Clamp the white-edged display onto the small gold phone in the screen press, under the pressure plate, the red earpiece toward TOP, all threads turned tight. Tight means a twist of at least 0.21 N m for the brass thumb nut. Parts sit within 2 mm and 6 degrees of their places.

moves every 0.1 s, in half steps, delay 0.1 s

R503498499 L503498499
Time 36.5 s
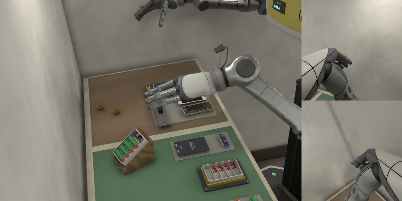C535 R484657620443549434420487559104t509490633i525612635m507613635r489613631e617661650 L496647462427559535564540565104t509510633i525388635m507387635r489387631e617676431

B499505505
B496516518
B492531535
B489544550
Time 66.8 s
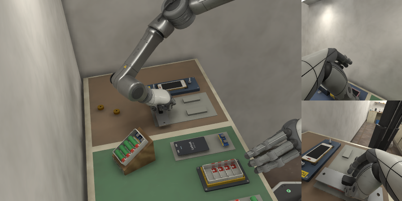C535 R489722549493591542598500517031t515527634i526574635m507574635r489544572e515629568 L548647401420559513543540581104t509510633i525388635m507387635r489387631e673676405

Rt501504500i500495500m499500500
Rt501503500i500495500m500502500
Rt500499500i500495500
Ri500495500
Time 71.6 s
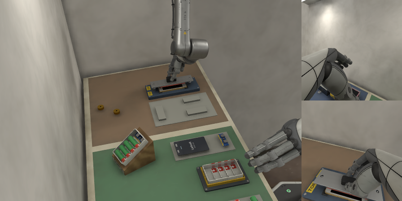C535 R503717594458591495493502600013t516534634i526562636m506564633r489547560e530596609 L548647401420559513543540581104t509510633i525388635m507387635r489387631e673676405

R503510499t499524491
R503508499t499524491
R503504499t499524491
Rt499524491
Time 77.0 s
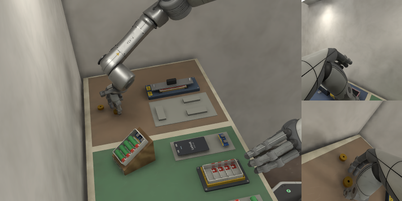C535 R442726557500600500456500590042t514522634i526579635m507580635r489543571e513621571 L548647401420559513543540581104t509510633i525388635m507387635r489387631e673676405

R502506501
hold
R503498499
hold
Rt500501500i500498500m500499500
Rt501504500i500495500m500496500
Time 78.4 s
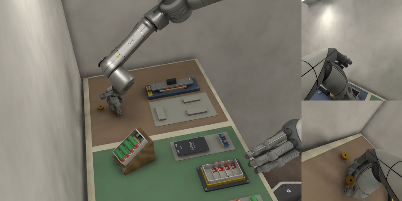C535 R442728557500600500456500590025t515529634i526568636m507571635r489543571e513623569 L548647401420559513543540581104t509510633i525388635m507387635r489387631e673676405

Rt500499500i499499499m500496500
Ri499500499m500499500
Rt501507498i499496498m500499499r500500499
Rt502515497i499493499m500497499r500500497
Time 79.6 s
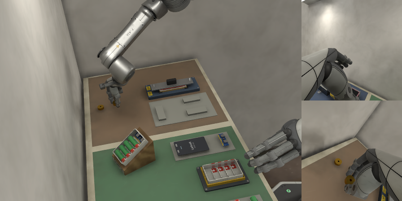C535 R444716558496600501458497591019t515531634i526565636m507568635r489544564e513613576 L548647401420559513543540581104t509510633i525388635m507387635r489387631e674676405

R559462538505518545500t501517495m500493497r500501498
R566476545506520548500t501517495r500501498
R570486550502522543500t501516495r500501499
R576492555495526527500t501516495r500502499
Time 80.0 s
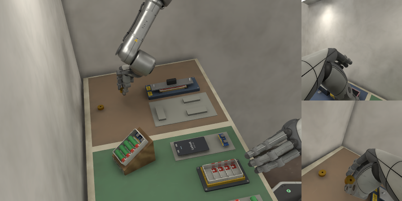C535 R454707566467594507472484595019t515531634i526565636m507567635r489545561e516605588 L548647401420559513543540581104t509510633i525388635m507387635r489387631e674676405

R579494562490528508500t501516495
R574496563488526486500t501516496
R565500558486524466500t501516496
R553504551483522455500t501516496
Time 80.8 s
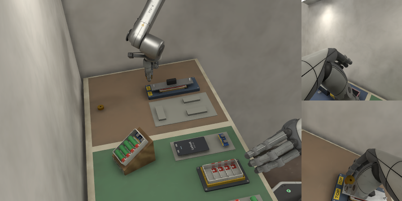C535 R480709588492600502504498600019t515531634i526565636m507567635r489547560e524596602 L548647401420559513543540581104t509510633i525388635m507387635r489387631e673676405

R510532506t500514496i498492497m499495498
R506520501t500511497i499493497m499496498
Rt500511497
Rt500511497i499493498
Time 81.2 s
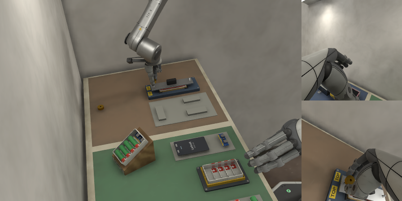C535 R482716590500600500507500600019t515531634i526565636m506567635r489547560e524601601 L548647401420559513543540581104t509510633i525388635m507387635r489387631e673676405

Rt500511497m500496499
Rt500511497
Rt500511497
R501498498t500511497
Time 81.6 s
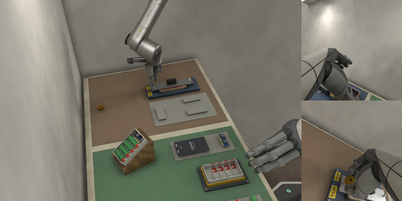C535 R482716590500600500507500600019t515531634i527565636m506567635r489547560e524601601 L548647401420559513543540581104t509510633i525388635m507387635r489387631e673676405

R501500498500500504500t500511497
R501506498t500511497
R503510499t500511497
R503512499t500511497
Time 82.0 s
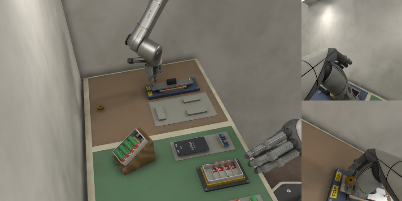C535 R482717590498600500507500600019t515531634i527565636m506567635r489547560e524601601 L548647401420559513543540581104t509510633i525388635m507387635r489387631e673676405

R503510499t500511497
R503504499500510500500t500511497
R503500499499528497500t500511497
R501498498499550497500t500511497
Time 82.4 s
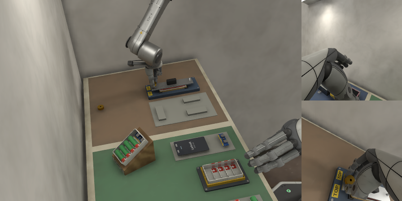C535 R482719590498600500510500600019t515531634i527565636m506568635r489547560e523604600 L548647401420559513543540581104t509510633i525388635m507387635r489387631e673676405

R503498499501568498500t500511497
R503498499500586500500t500513497i498492498m500495498
R503498499500602500500t500514496i498491497m500494497
R503498499500610500500t500516496i498490497m500493497
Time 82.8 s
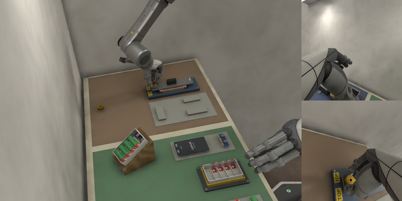C535 R482719590500600500555500584019t515531634i527565636m506568635r489547560e522610597 L548647401420559513543540581104t509510633i525388635m507387635r489387631e673676405

R503498499499612502500t500516495
R504498500499614502500t500515496
R504498500499614502500t500515495
R504498500499612502500t500515495
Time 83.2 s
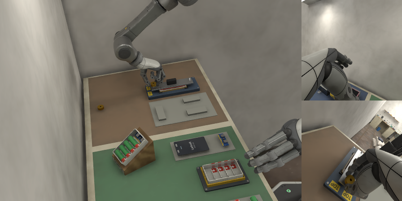C535 R482719590500600501599500516018t516532634i527565636m506567635r489547560e524620595 L548647401420559513543540581104t509510633i525388635m507387635r489387631e673676405

R503498499499612502500t500515495
R503498499499612502500t500515496
R504498500499612502500t500515496
R503498499499612502500t500515496
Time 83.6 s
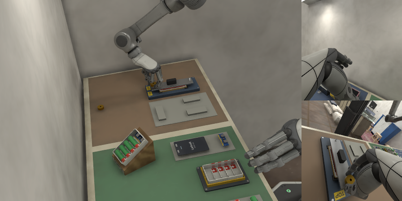C535 R482719590501600501578500437018t516532634i527565636m506567635r489547560e531625602 L548647401420559513543540581104t509510633i525388635m507387635r489387631e674676405

R503498499499612502500t500516496m500494498
R503498499500612504500t500516496
R503498499500612504500t500516496
R504498498501612503500t500516495i497490496
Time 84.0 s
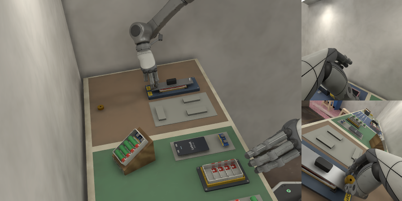C535 R482719590501600501506500400018t515532634i527565636m506567635r489547560e545619619 L548647401420559513543540581104t509510633i525388635m507387635r489387631e674676405

R504500498501614503500t500516495
R504500498501606503500t500508498i498495499m500497499
R503498499501590503500t500501500i501500500m500501500
R504498498501562503500t500499500i501501500
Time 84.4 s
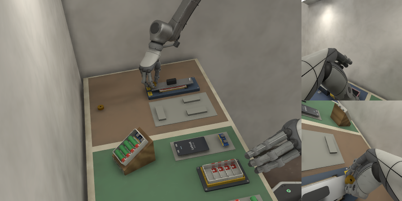C535 R482719590502600500431501428019t515531634i527565636m506567635r489547560e558612629 L548647401420559513543540581104t509510633i525388635m507387635r489387631e673676405

R504500498501528503500i500501500m500501500
Rm500501500
Rt500499500i500502500m500502500
Rt499496500i500505500m500505500
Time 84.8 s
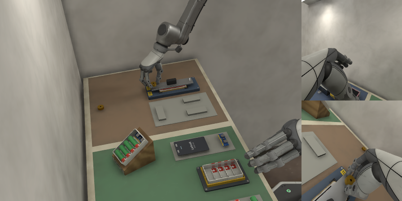C535 R482720590501600500413501450022t515529634i527567636m507568635r489547560e561611631 L548647401420559513543540581104t509510633i525388635m507387635r489387631e673676405

Rt499493499i500511499m500507500r500498505
Rt499495500i499509500
Rt500499500i499505500r500499506
R503496499500482500500t500502500i499500500r500499506
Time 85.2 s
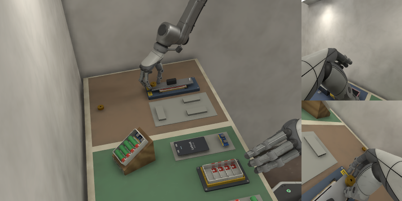C535 R482720590501600500413500450036t514523634i527576635m507575635r489545564e561611631 L548647401420559513543540581104t509510633i525388635m507387635r489387631e673676405

R501494498500452500500r500499505
R501494498500422500500r500499504
R501496498500398500500r500499502
R503496499500386500500
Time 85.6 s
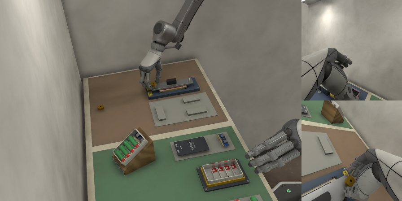C535 R482719589500600500434500425035t514525634i526576635m507576635r489544570e558612629 L549647401420559513543540581104t509510633i525388635m507387635r489387631e673676405

R504496500500382500500
R504496500501382498500
R504494500502382497500
R504494500502382497500
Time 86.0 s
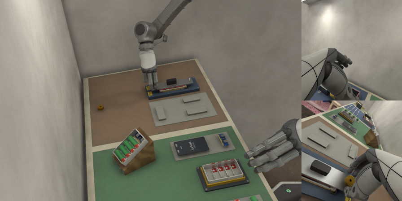C535 R482720589499600500513500401035t514525634i526576635m507576635r489543571e545619618 L548647401420559513543540581104t509510633i525388635m507387635r489387631e673676405

R504494500502382497500
R504494500502382497500
R503494499501382498500
R502496501501382498500
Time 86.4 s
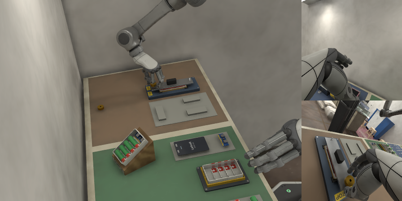C535 R483719590499600500584500446035t514525634i526576635m507576635r489543571e530624602 L548647401420559513543540581104t509510633i525388635m507387635r489387631e673676405

R503496502503382499500
R503496502503382499500t500502500i500496500m500497500
R502496501503382499500t501504500i500495500m500496500
R500496500503382499500i500495500m500496500
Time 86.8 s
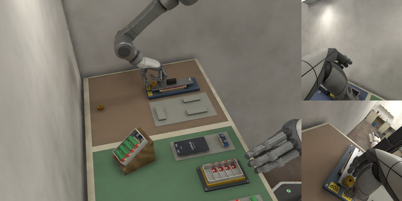C535 R483719590500600499596501529034t514526634i526575635m507575635r489543571e524618596 L548647401420559513543540581104t509510633i525388635m507387635r489387631e674676405

R500494500502382501500t500503500i500495500m500496500
R500496500500392500500t500498500i500495500m500496500
R503496499500408500500i500495500m500496500
R503496499502432501500t500499500i499495500m500496500
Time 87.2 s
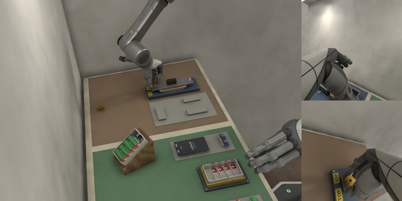C535 R482719590500600499542500591025t515528634i526568636m507570635r489543571e523607598 L548647400420559513543540581104t509510633i525388635m507387635r489387631e674676405

R501496498502458501500i499494500m500496500
R501498498i500499499m500496500
R501498498500506500500t500501500i500498499m501500500
R504498498500530500500t501508499i499495498m500498499r500500499
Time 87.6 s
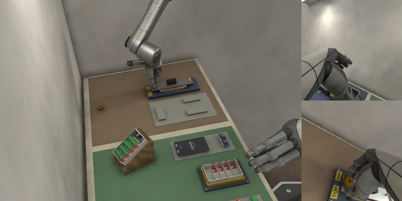C535 R482719591500600500509500600023t515527634i526565636m506566635r489543571e523603600 L548647401420559513543540581104t509510633i525388635m507387635r489387631e673676405

R504498498500554500500t501514497i498492498m500495497r500500497
R504498498500578500500t501517496i498490497m499492497
R505498499499600502500t501514496m500493497r500500497
R505498499499612502500t501514496i498490497m500493497r500500497
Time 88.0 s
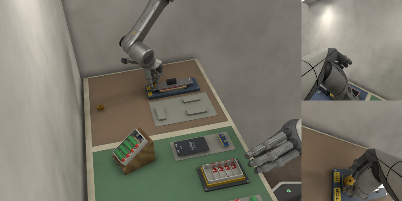C535 R482719590500600500545499590019t515530634i526565636m507566635r489543569e522608597 L548647401420559513543540581104t509510633i525388635m507387635r489387631e673676405

R504498498500616500500t501514496r500500497
R504498498500616500500t501514496r500500497
R504498498499616502500t500514496r500501497
R504498498499614502500t500514496r500501497
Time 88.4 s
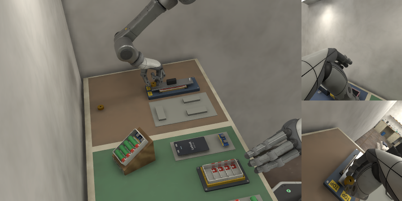C535 R483719590501600501597499525019t515530634i526565636m507566635r490543565e523618595 L548647401420559513543540581104t509510633i525388635m507387635r489387631e674676405

R502498497499616502500t500514496r500501497
R502498497499616502500t500514496
R501498498499616502500t500514496r500501498
R501498498499616502500t500514496
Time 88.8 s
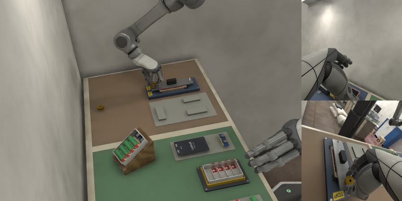C535 R483719590501600501582500443019t515530634i526564636m507566635r489545562e530624601 L548647401420559513543540581104t509510633i525388635m507387635r489387631e674676405

R501498498500616504500t500514496r499502499
R501498498500616504500t500514496
R500498500498616503500t500515496
R500498500499616502500t500515496
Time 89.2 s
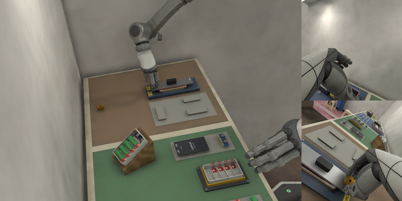C535 R482719589501600501509501400019t515530634i526564636m507566634r489546560e544619618 L548647401420559513543540581104t509510633i525388635m507387635r489387631e674676405

R500498500501616503500t500515496
R501498498501608503500t500507498i499495498m500497499
R503498499501592503500t500501500i500501500m500501500
R503498499501564503500t500499500
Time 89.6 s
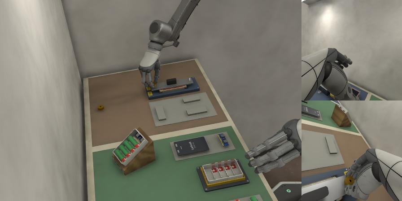C535 R482719589502600500432501427019t515529634i526564636m507565634r489547560e557611629 L549647400420559513543540581104t509510633i525388635m507387635r489387631e673676405

R503498499501530503500i500501500m500501500
Ri500501500m500501500
Rt500499500
R505498499t499496500i499505500m500505500
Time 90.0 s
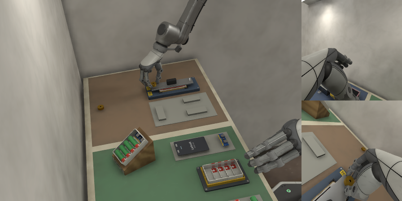C535 R482719590501600500413500450023t515527634i526566636m507567635r489547560e561611631 L548647401420559513543540581104t509510633i525388635m507387635r489387631e673676405

Rt499494500i499510499m500508500r500498505
Rt499496500r500499505
Rt500499501i500505500r500499506
R503498499502482501500t500502500r501499506
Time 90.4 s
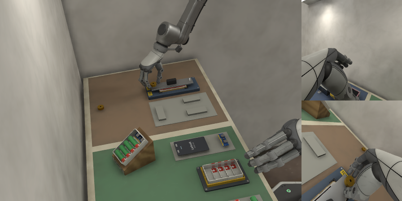C535 R482719590500600500413500450036t514523634i525575635m507574635r489545564e561611631 L548647401420559513543540581104t509510633i525388635m507387635r489387631e673676405

R503498499500452500500
R503498499500420500500t500502500r500499504
R501496498500398500500r500499502
R503496499500386500500t500501500
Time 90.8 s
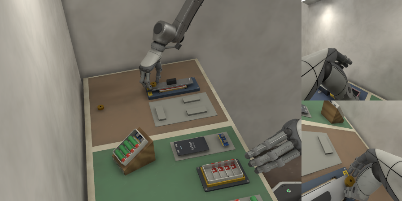C535 R482719589500600500434500425035t514524634i525576636m507575635r489544570e558612629 L548647401420559513543540581104t509510633i525388635m507387635r489387631e673676405

R503496499501382498500
R504496500501382498500
R504494500499382497500
R506494501502382497500
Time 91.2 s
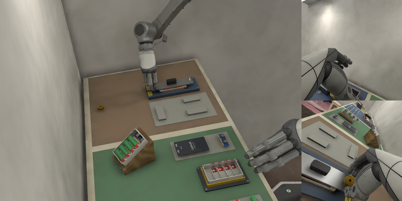C535 R482720589499600500513500401034t514525634i525576636m507575635r489543571e544619618 L548647401420559513543540581104t509510633i525388635m507387635r489387631e673676405

R504494500502382497500
R503494499502384497500
R503494499503384499500
R504496500503382499500
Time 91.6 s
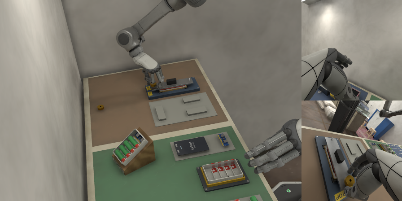C535 R483720590499600499584500445034t514525634i525576636m507576635r489543571e530624601 L548647401420559513543540581104t509510633i525388635m507387635r489387631e673676405

R503496502503380499500
R503496502503380499500t500503500i500496500m500498501
R501494503503382499500t501504500i500494500m500496501
R501494503503382499500t501504500i500494500m500496500
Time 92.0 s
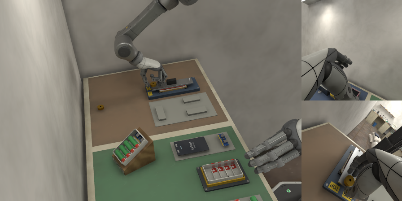C535 R483720590499600499596501529033t515526634i525575636m507575635r489543571e523617596 L548647401420559513543540581104t509510633i525388635m507387635r489387631e674676405

R500496500503382499500t501504500i500494500m500494500
R500496500501392498500t500499500i500494500m500494500
R503496499501408498500i500494500m500495500
R503496499500432500500i500494500m500494500
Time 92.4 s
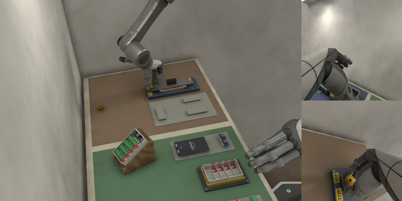C535 R482719590500600500542500591023t515528634i525567636m507569636r489543571e522608597 L548647400420559513543540581104t509510633i525388635m507387635r489387631e674676405

R503498499499458502500i500499499m500494500
R501498498t501507499i499495498m500497498
R502498497500506500500t501514497i499493497m499496497r500500497
R502498497500530500500t502519495i498490497m499494496
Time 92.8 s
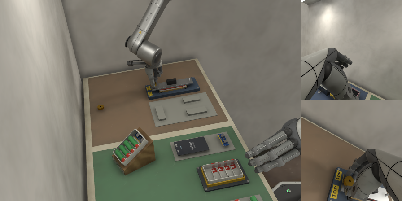C535 R483719591500600500509500600022t515527634i526565636m507564636r489543571e523603600 L548647401420559513543540581104t509510633i525388635m507387635r489387631e673676405

R501498498502554501500t501517496r500500497
R503496499502578501500t501514497i498491497r500500497
R503496499500600500500t501515496i498490497m500492497r500500497
R503498499499614502500t501515496r500500497
